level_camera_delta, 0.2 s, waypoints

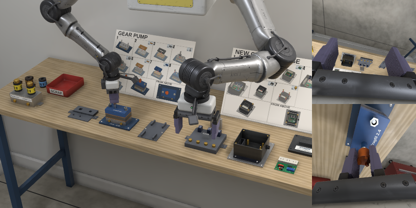R -228 1087 1906, 1 100 0, 5 0 -100, 22. L 80 792 1194, 0 100 0, -94 0 34, 94. Base. Camera 1206, -2 51 86, 100 4 0

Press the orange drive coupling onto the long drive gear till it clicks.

R501504500500500500478 B500500500
